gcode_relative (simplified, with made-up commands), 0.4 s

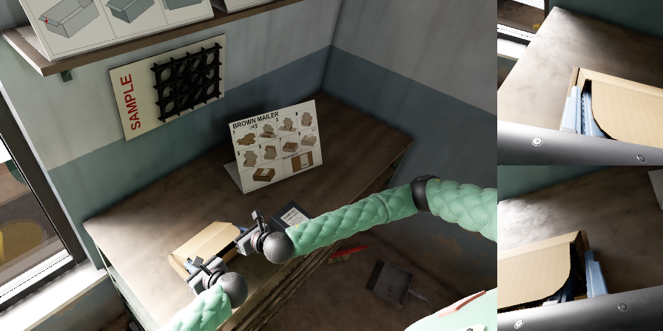R 693 -38 117, 84 13 -53, 14 -99 -3, 14. L 670 143 112, 85 15 -51, 19 -98 3, 2. Base. Camera 199 342 1026, 55 -46 -69, -59 -81 7

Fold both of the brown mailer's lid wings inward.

T1 G91 G1 X-12.2 Y-38.5 Z26.8 A-4.2 B2.6 C4.5 S13.9
T2 G91 G1 X-0.3 Y-0.3 Z0.3 A0.0 B0.0 C0.0 S0.1
